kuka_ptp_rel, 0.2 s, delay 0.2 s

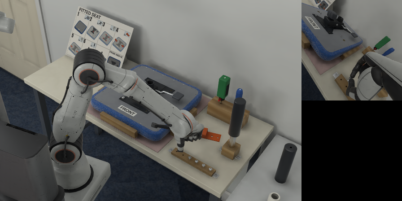R joints 61 13 123 43 49 -121, 399 -348 58, 0 -1 -100, 100 9 0, 0, tips 24 54 154, 26 78 157, 9 63 91, -15 60 81, -31 59 74. Torso joints 420. Base. Camera -749 -687 1298, 71 30 -64, 40 -92 0

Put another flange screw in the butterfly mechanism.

PTP_REL {A1 -4.83, A2 -4.74, A3 2.17, A4 -0.17, A5 -2.19, A6 7.19}
